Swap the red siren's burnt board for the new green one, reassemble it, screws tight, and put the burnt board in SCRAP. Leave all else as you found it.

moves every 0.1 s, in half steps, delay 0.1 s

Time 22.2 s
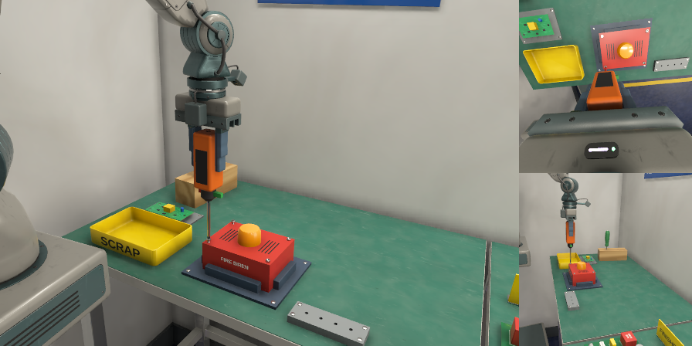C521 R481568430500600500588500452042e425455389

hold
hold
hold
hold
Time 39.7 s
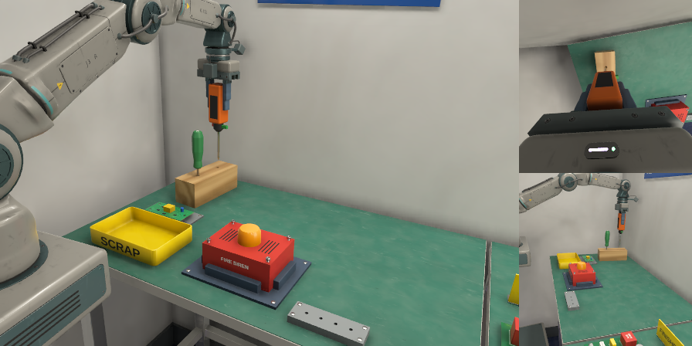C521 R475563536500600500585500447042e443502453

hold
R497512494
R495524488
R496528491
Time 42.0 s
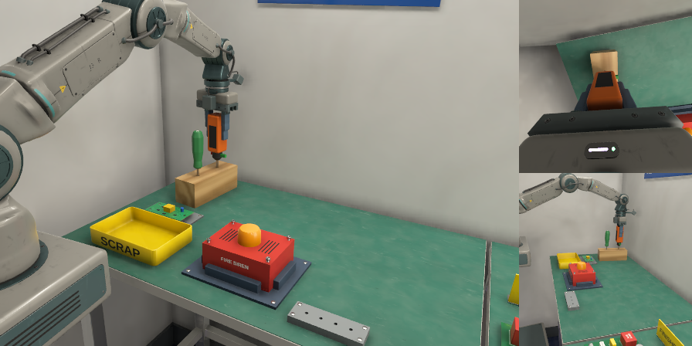C521 R474584535500600500584500446050e445504454

hold
R501498498
R499480497
R498456499
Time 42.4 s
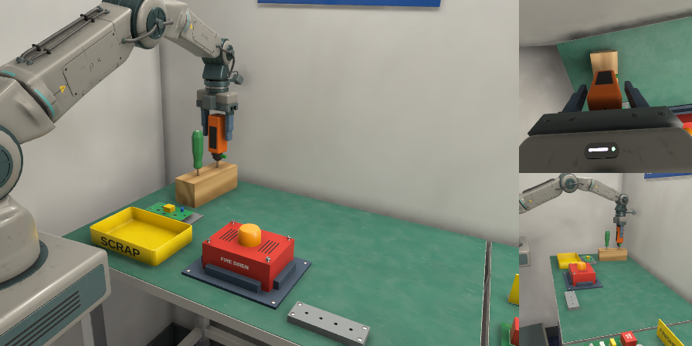C521 R474584535500600500584500446070e445504453

R500428500
R501410498
R501412489499498502500
R503426477
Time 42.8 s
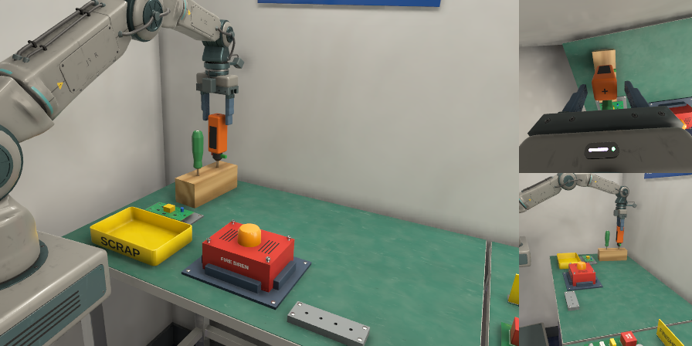C521 R475570534500600500584500446070e444500452

R512456448496498503500
R520484417495496502500
R525502395494496503500
R527510387494496503500
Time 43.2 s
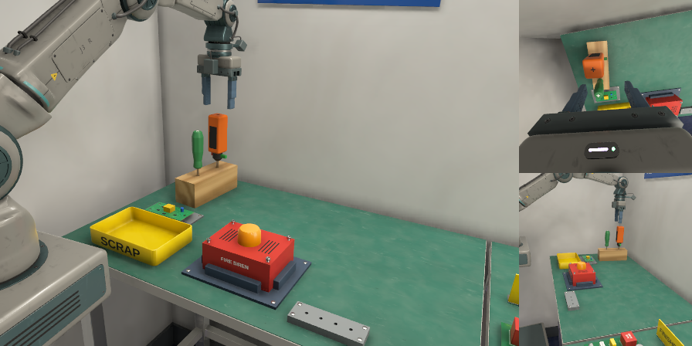C521 R477560524499600498585500448070e444490444

R528520385494494503500
R526526385494494503500
R526532385494494503500
R527534387494496503500
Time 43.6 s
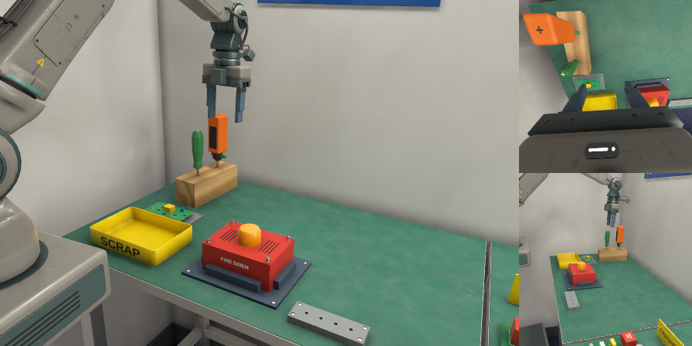C521 R483564499497600494587500451070e446477428

R526538389494496503500
R526538389494494503500
R527538387494494503500
R527538387494496503500
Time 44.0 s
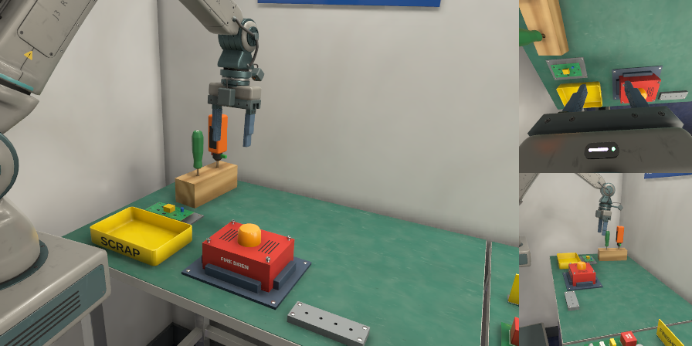C521 R490573472495599489590500455070e447470415

R527538387494496503500
R526536389492494502500
R527536392492494502500
R523536399494496503500e520498468
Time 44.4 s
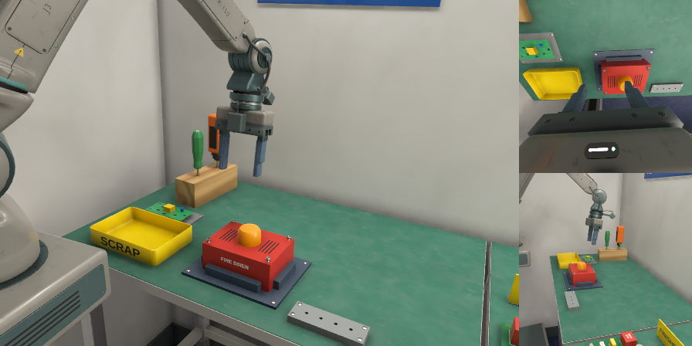C521 R495580451493599485591500458070e449469409

R520532417495496502500e520502472
R514528440e516504484
R508528468497498501500
R504526484
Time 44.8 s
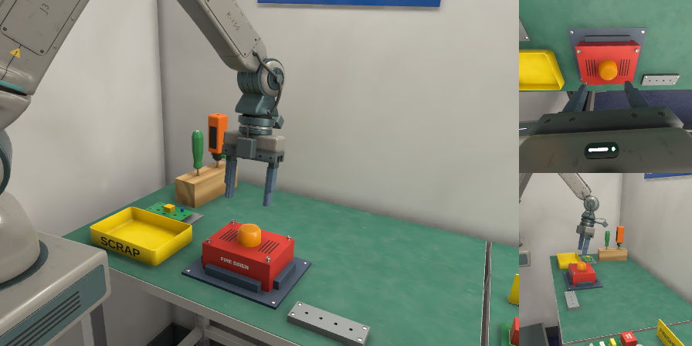C521 R500587433492598482592500461070e453469404

R501516494
hold
hold
hold
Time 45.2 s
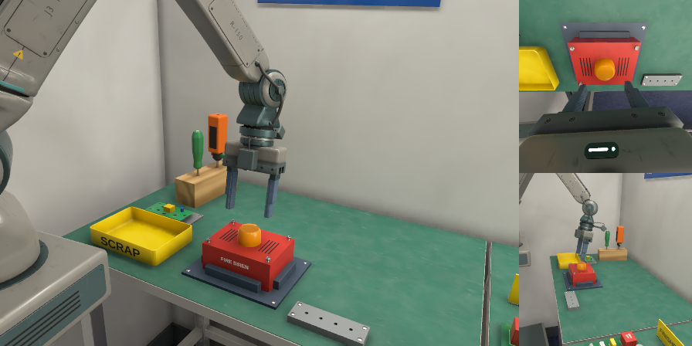C521 R500590431492598481592500461070e455470404

hold
R500518500
R501538503
R501552503
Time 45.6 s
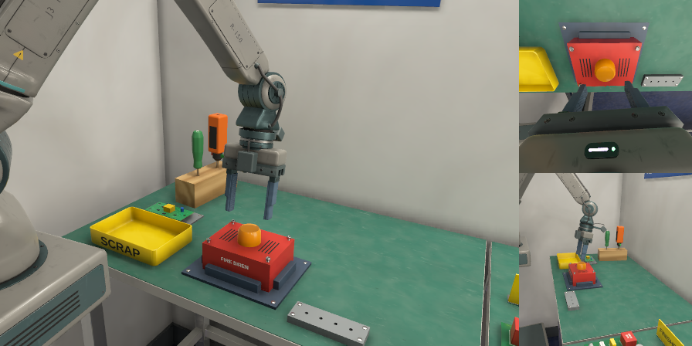C521 R500593431492598481592500461070e456471405

R500552500
R500548500
R500538500
R500522500
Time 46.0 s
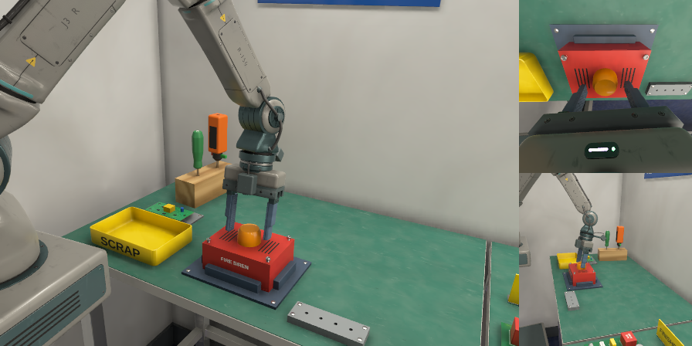C521 R500604431492598481592500461070e461476409

hold
hold
hold
R501500503500500500460
R500500500500500500460
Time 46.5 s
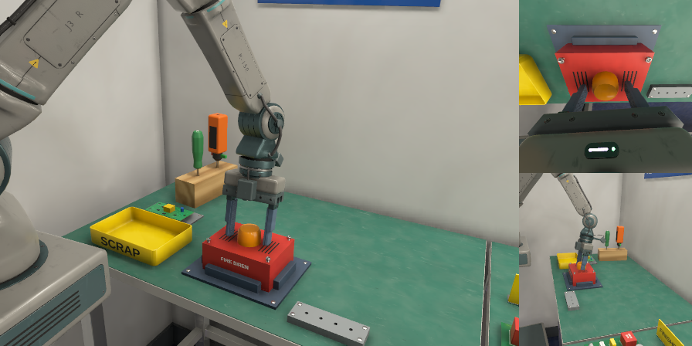C521 R500605431492598481592500461070e462478410

R500500500500500500460
hold
R500500500500500500460
R500500500500500500490
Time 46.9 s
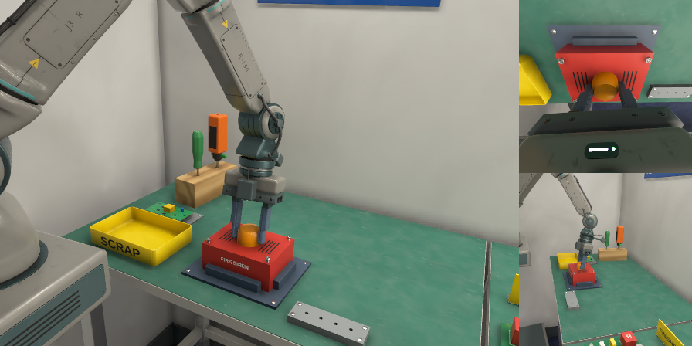C521 R500605431492598481592500461047e462478410

R500490500500500500490
R500472500500500500490
R503460511
R508464527
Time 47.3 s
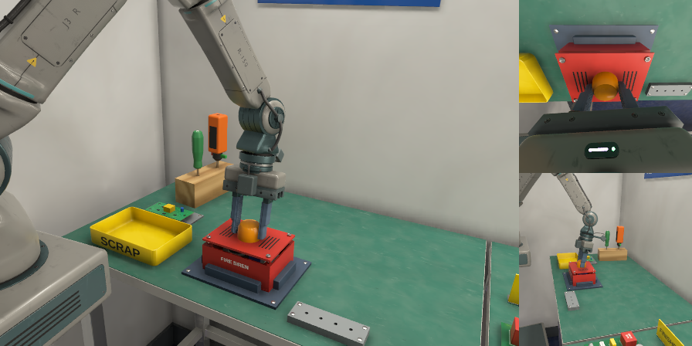C521 R500601432492598481592500461047e460475408

R518478551
R526490573
R532496588
R534498596
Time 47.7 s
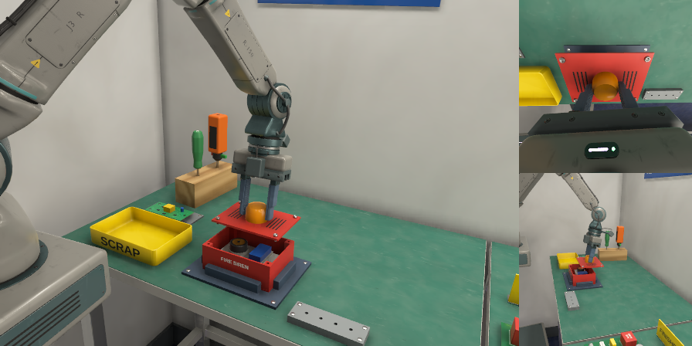C521 R504598444492598480592500461047e461478412

R535502599
R534510596
R528526579
R520546552
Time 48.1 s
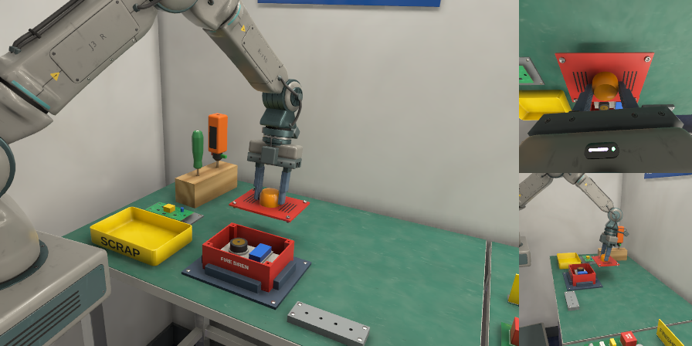C521 R512599464492598480592500461047e466488423

R511558526
R504562509
R500556500
R501546498
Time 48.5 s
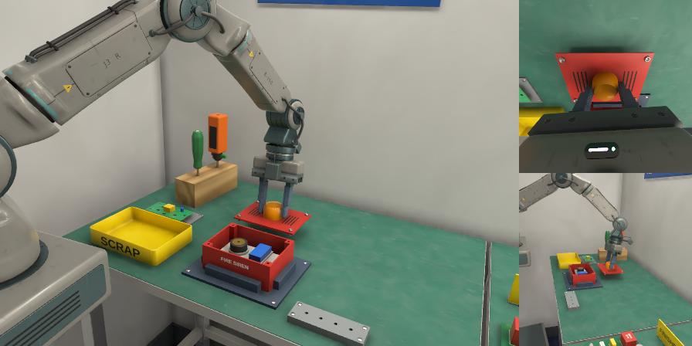C521 R513612470492598480592500461047e470499430

R500534500
R500522500
R500512500
R500508500
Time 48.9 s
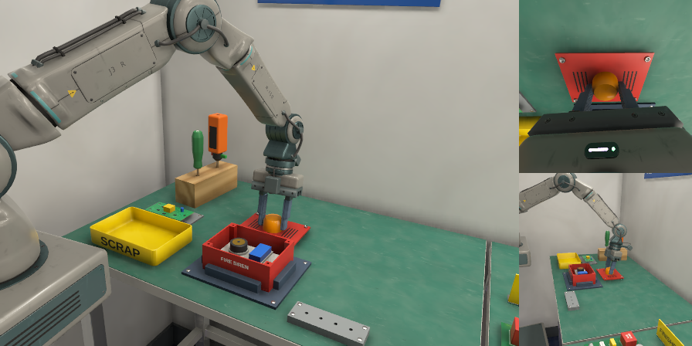C521 R513619469492598481592500461047e472504432

R500506500
hold
R498500499
hold
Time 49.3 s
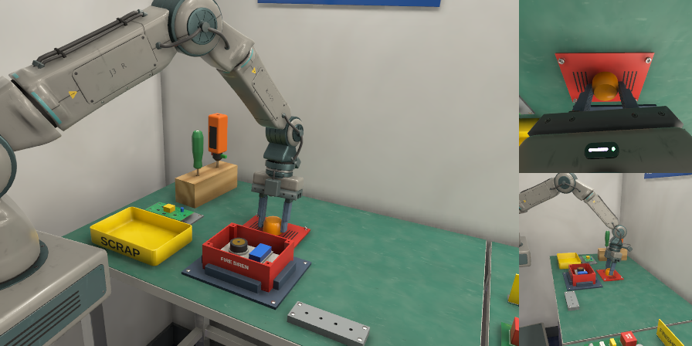C521 R513620469492598481592500461047e472505432

hold
R500500500500500500524
hold
hold
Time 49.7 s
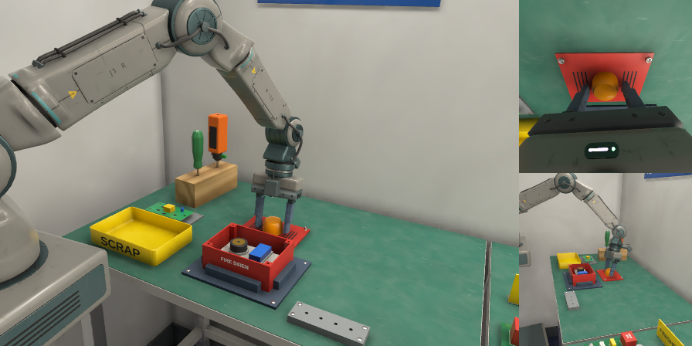C521 R513620469492598481592500461071e472505432

hold
R500488500
R500466500
R500440500
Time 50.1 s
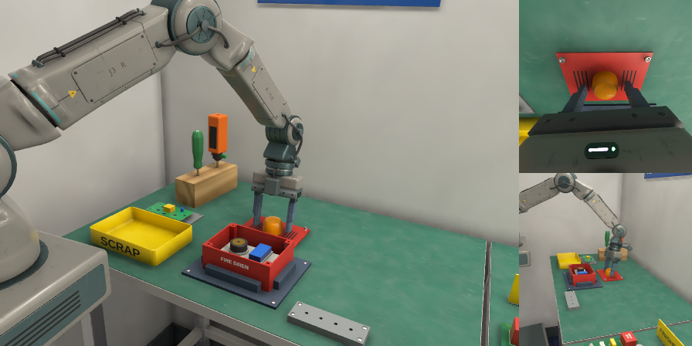C521 R513619469492598481592500461071e472504432

R498416499
R496414495500506500500
R493432487503516499500
R487460477504530497500
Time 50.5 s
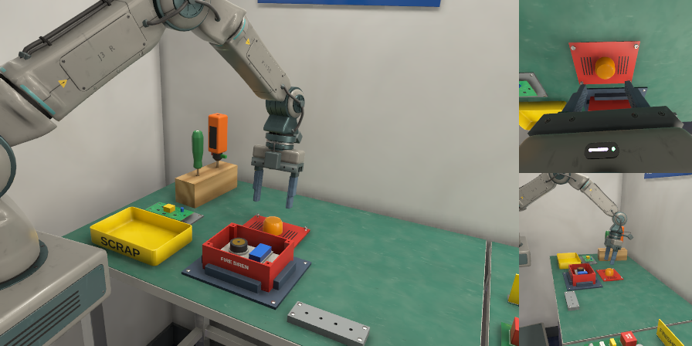C521 R513602469492598481591500458071e468495428

R482480470504544497500e487464470
R476492464506554497500
R476498460506560497500
R475498457505562496500
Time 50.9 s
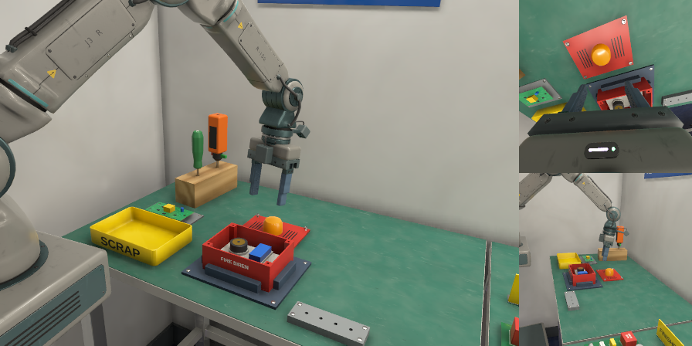C521 R509598462489599489572500430071e465487422

R475496457504562493500
R474496456504562493500
R475496454504562493500
R476498455502562492500
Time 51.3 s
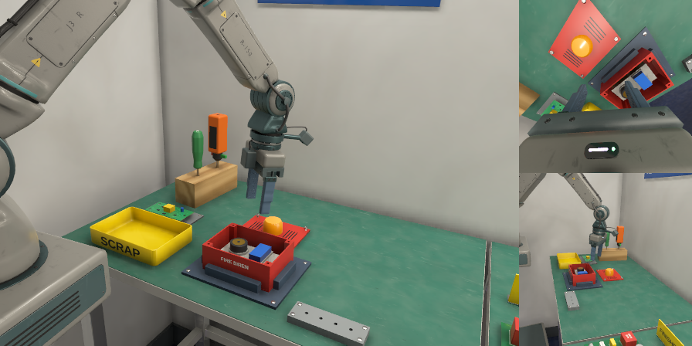C521 R503597452491600497532500405071e459478417

R476496455499562493500
R476496455499562493500
R476496455499562493500
R479498459499556493500
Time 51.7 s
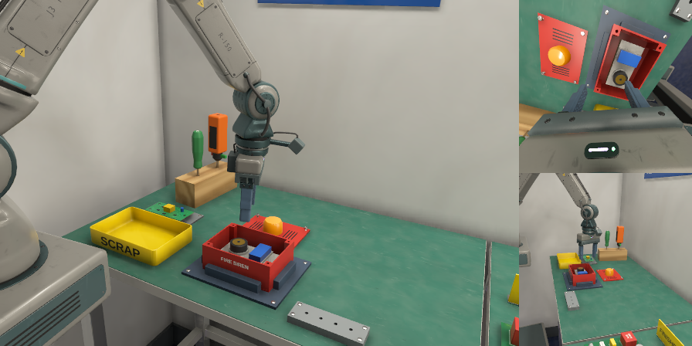C521 R499597443496600501486500401071e452472414

R482502465498546495500
R488510475497534496500
R494520485498520499500
R497520494500508500500
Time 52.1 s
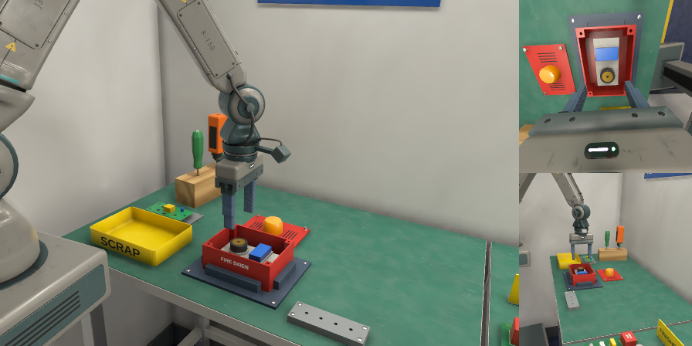C521 R495598436500600500456500410071e446469413

hold
R500502500500500500500
R500500500
hold
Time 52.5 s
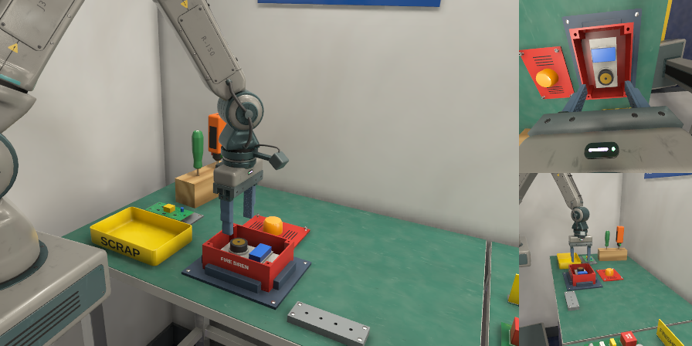C521 R495600436500600500454500411071e448470414

hold
hold
hold
R512508495500500500495
R523520487
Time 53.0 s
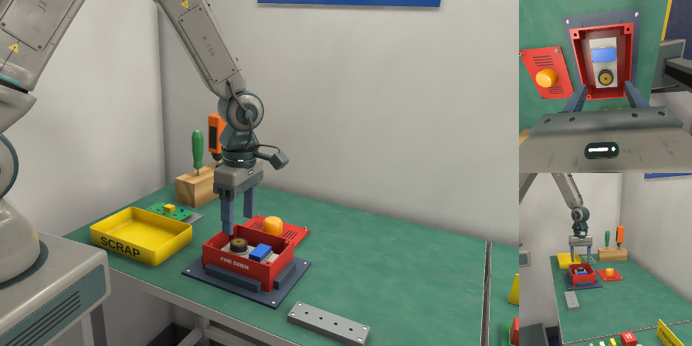C521 R495600435500600500454500411071e448470414

R529534484
R525544487
R515548492
R506548497
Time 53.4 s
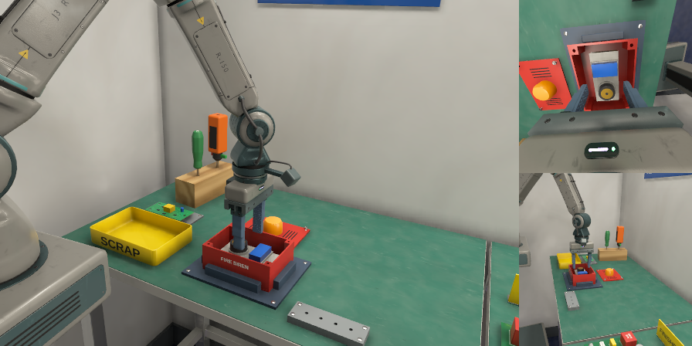C521 R501608433500600500454500411066e455475415

R501542498
R500534500
R500520500
hold
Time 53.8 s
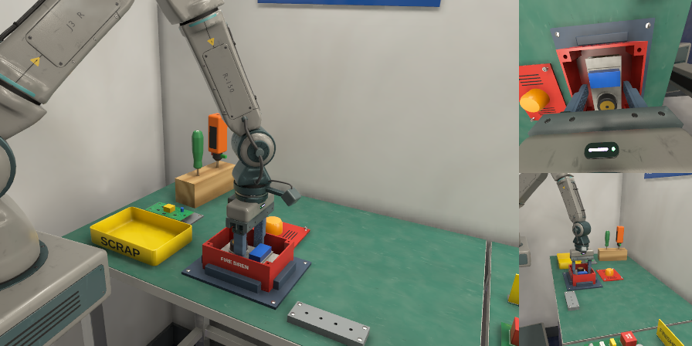C521 R501616432500600500454500411066e461480417

R498500499
hold
hold
hold
R500500500498500499460
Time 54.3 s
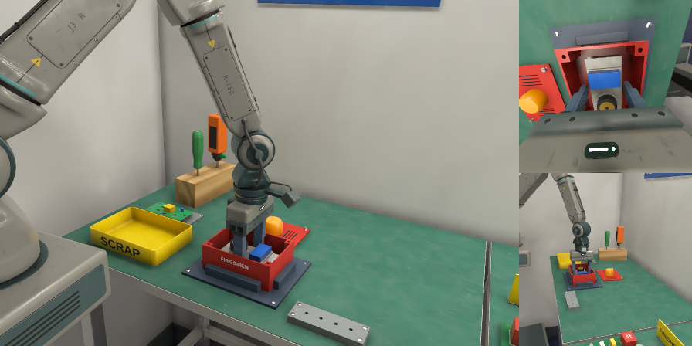C521 R501617432500600500454500411066e461481417

R500500500498500499460
R500500500500500500460
R500500500500502500490
R500488500500502500490
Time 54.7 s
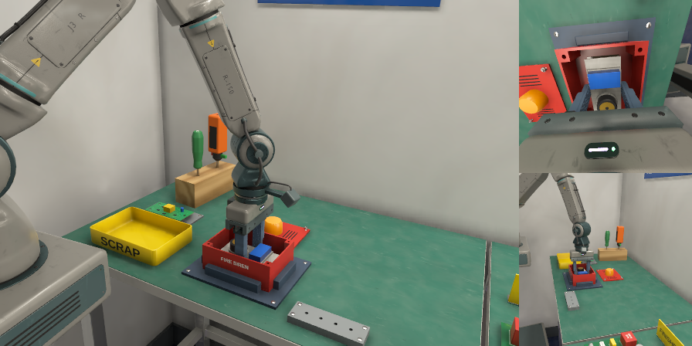C521 R501617432500600500454500411055e461481418

R500470500500500500490
R500452500
R500440500
R512442495
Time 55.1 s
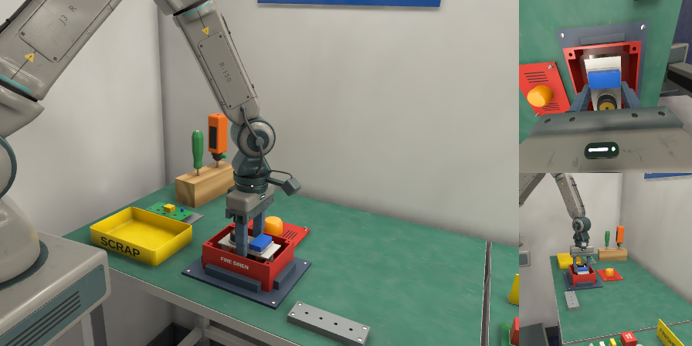C521 R501609432500600500454500411055e457477417

R530450487
R553468474
R576484464
R594496457
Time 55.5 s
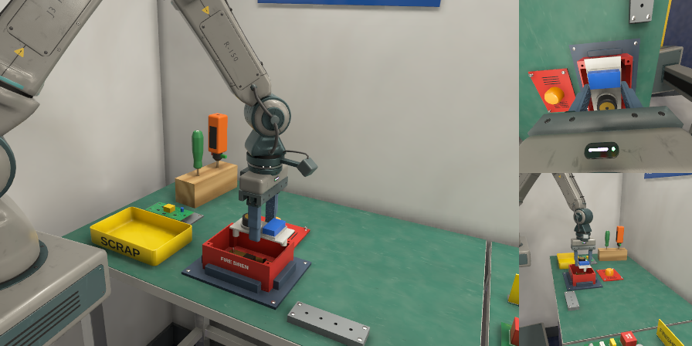C521 R512600427500600500453500411055e457474412

R600500454e559532475
R600502454
R597504455
R584516462
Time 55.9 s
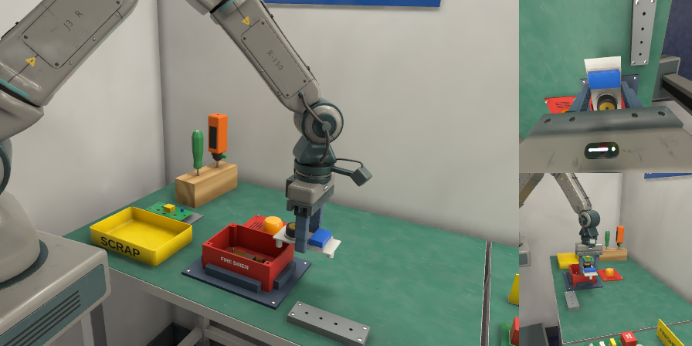C521 R531601419500600500453500412055e466480408

R561534472
R536550483
R515560494
R502558501
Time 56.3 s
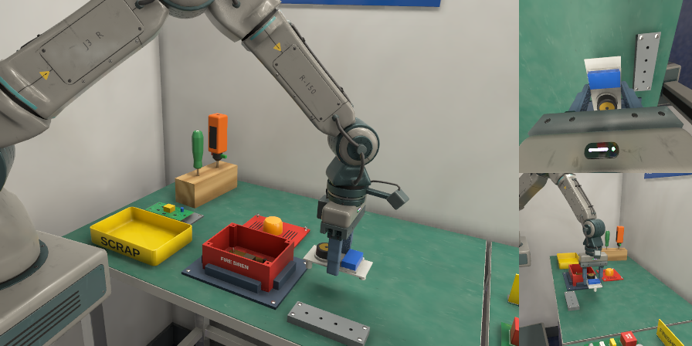C521 R543609414500600500453500412055e477490406

R498548499
R498538499
R500528500
R500516500
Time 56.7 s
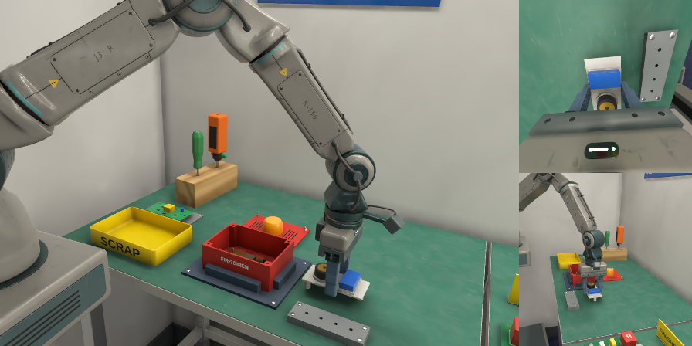C521 R542619414500600500453500412055e481496407

R500506500
hold
hold
R500500500500500500515
hold
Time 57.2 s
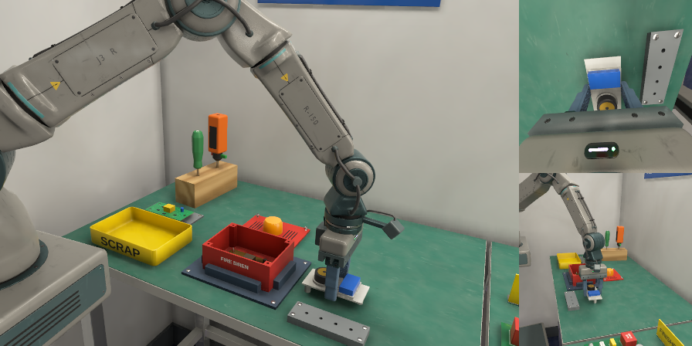C521 R543621414500600500453500412055e482498407

hold
hold
R498488499
R498470499
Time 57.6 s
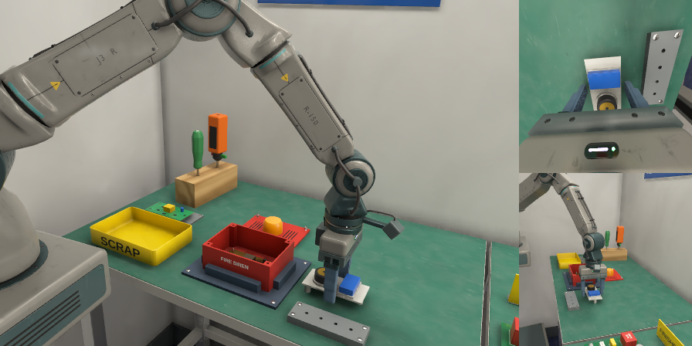C521 R543621414500600500453500412070e482498407

R497446501
R496426503
R482418508
R460428519
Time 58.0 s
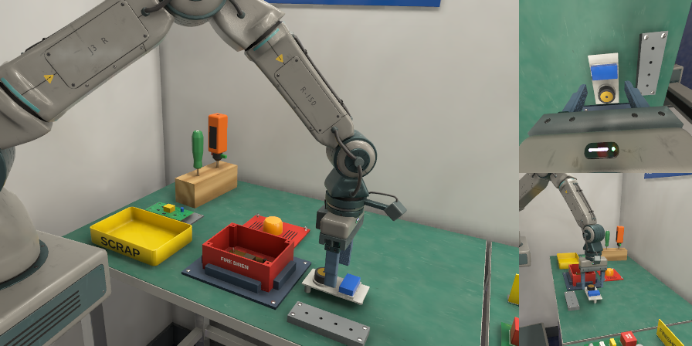C521 R542608414500600500453500412070e475488406

R435450533
R412474541
R400488546
R396492549
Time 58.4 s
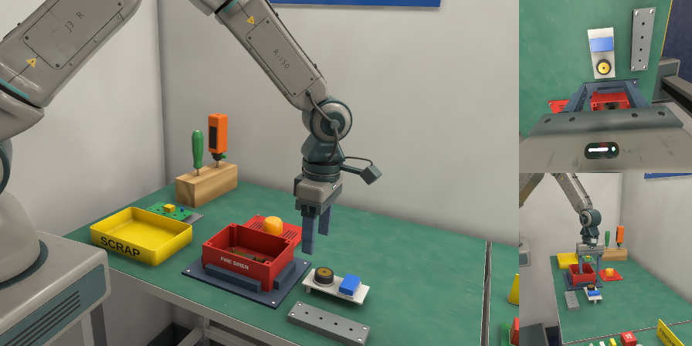C521 R526599421500600500453500412070e462477409

R398492549
R402494547
R412496541
R430500533
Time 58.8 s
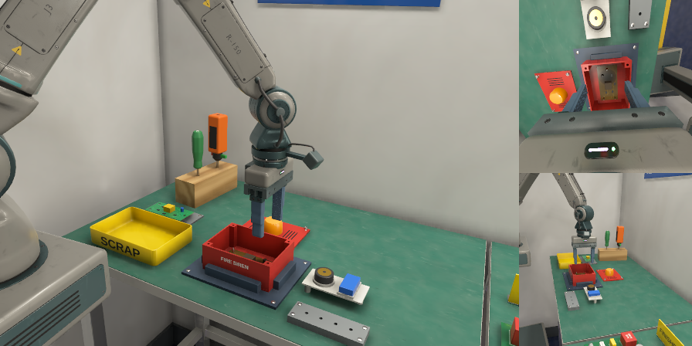C521 R507597430501600500453500412070e452471412

R455508521
R475518512
R490518506
hold
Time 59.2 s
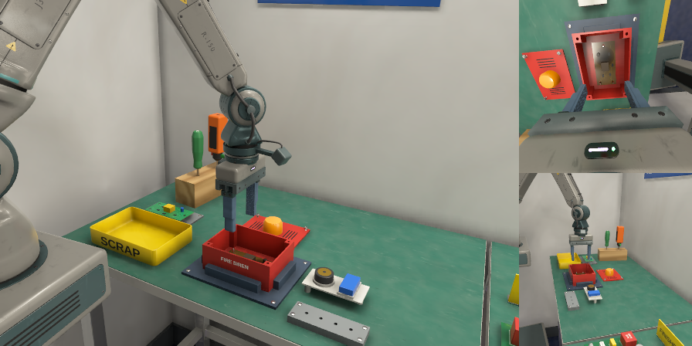C521 R496599435501600499453500412070e447469414

R500502500
hold
hold
hold
R510512494500500500466
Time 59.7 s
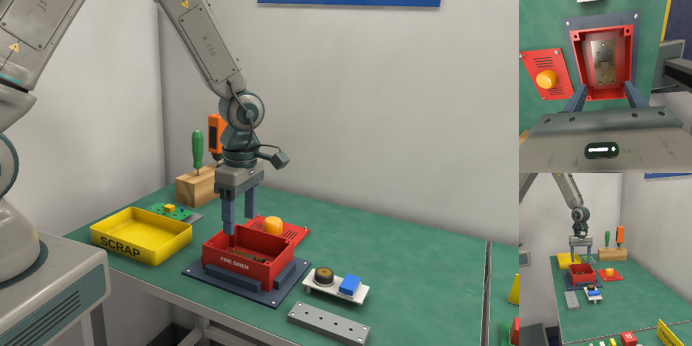C521 R496600435500600500453500412070e448470415

R522528489
R525544487
R523550487
R515552492
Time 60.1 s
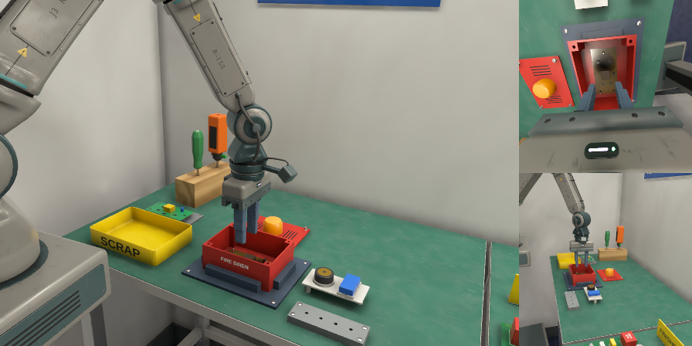C521 R500607433500600499453499412036e453474416

R506552497
R501546498
R500538500
R500522500
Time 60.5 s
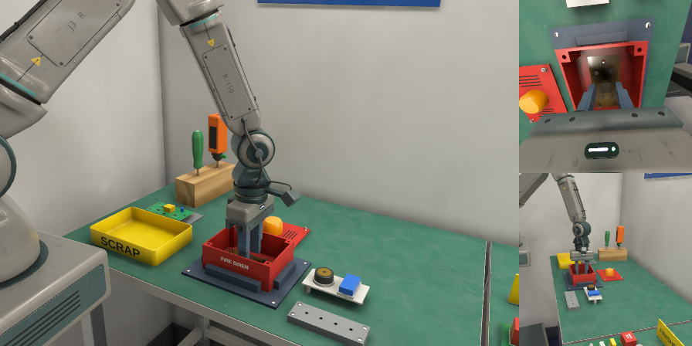C521 R501617432500600500453500412036e460480418

hold
hold
hold
hold
R500500500500498500464
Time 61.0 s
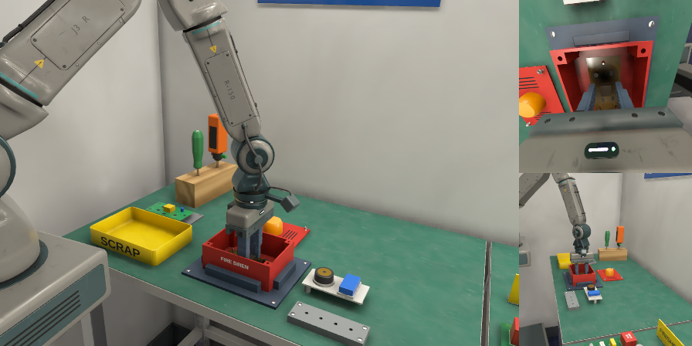C521 R501619432500600500453500412036e462482419

hold
hold
hold
R500490500
R500472500
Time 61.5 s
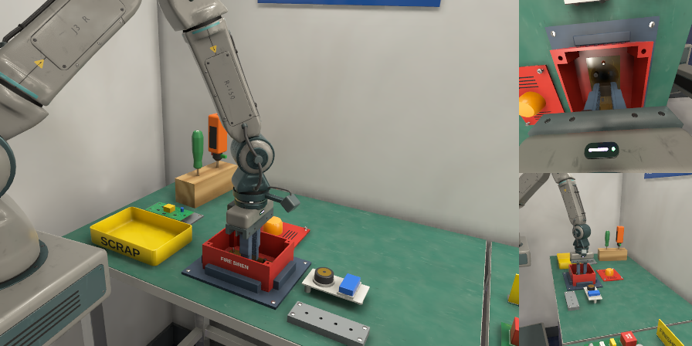C521 R501619432500600500454500411019e462482419

R499454502e476470480
R499442502e469464477
R492442502e462464482
R477448508e457466488
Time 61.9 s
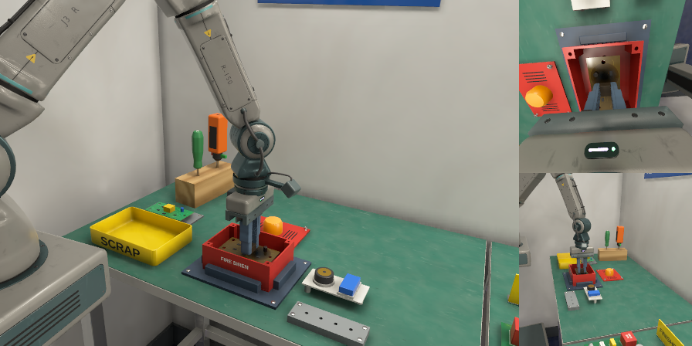C521 R501611433500600500454500411019e458477416

R454462518e454470498
R430482528502500501500e451476507
R412496537e449482514
R406500540500502500500e448484515
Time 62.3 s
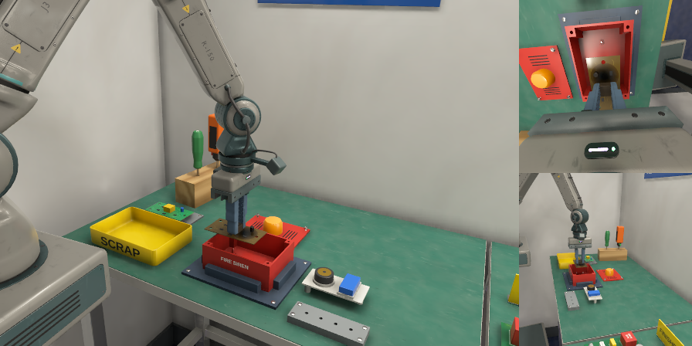C521 R489603437500600500454500411019e445469415

R403500541
R401500540
R401500540
R400500541
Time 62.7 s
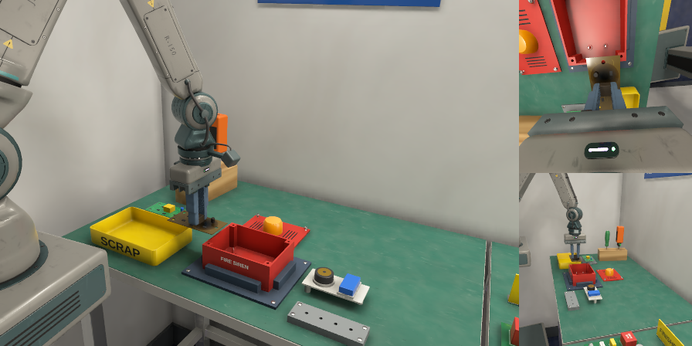C521 R471602444501600500453500411019e436467418

R402500542
R403500541501502503500
R410500536
R422500531
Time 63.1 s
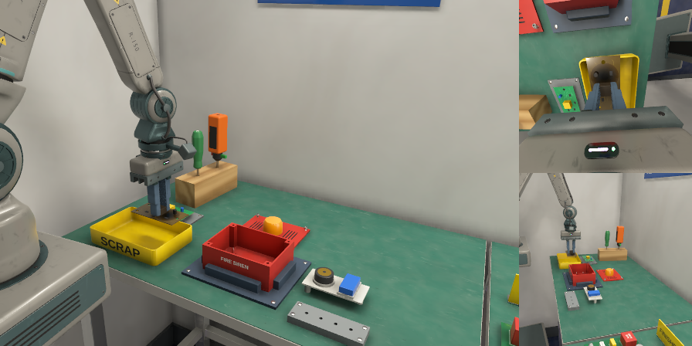C521 R450603453500600500453500412019e424465422

R442506523
R465514515
R485514508
R495508502
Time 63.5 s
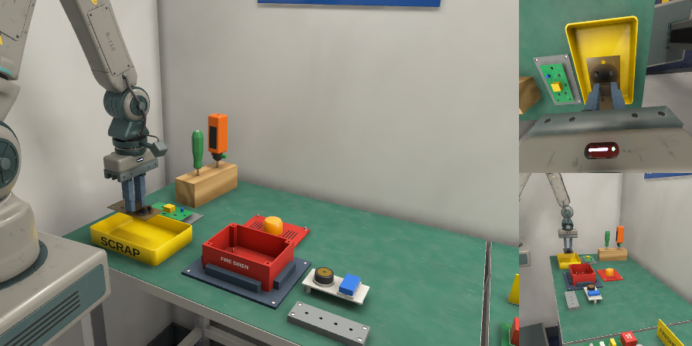C521 R437604458500600500453500412019e417466425

hold
hold
hold
hold
R510512494
